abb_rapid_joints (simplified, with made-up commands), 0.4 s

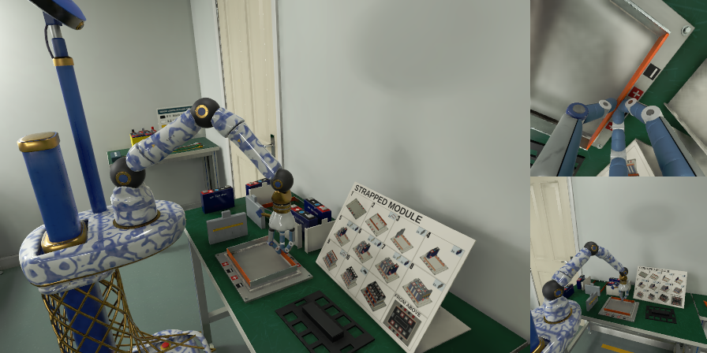R joints 20 51 -20 90 21 45 -50, 484 -284 41, -3 2 -100, 100 1 -3, 0, tips 0 -10 145, 4 3 146, -5 3 145. Torso joints 580. Base. Camera 33 -1170 665, 39 86 -34, 90 -43 -6
MoveAbsJ [20.1,51.1,-19.7,89.7,21.5,45.0,-49.5], v10, fine, tool0;
g_MoveTo 0.0;
Set_thumb [0.0,-10.5,145.5];
Set_index [4.2,2.5,146.2];
Set_middle [-5.3,2.5,145.4];
Set_torso [580.3];
Set_base [0.0,0.0,0.0];

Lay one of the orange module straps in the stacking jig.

MoveAbsJ [19.6,52.8,-20.6,89.0,23.4,44.8,-50.9], v30, fine, tool0;
g_MoveTo 36.3;
Set_thumb [0.0,15.6,127.5];
Set_index [-28.7,-16.8,113.2];
Set_middle [25.9,-14.4,115.1];
Set_base [-0.1,-0.1,0.0];
